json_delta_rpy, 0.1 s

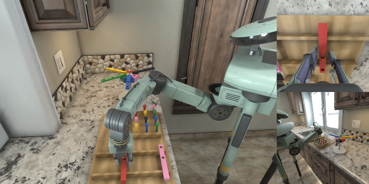R 464 500 49, 8 -11 -99, 80 60 0, 36. Base. Camera 146 832 654, 49 -70 -52, -82 -57 -2

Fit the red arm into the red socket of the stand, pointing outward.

{"arm": {"grip": 0.10}}
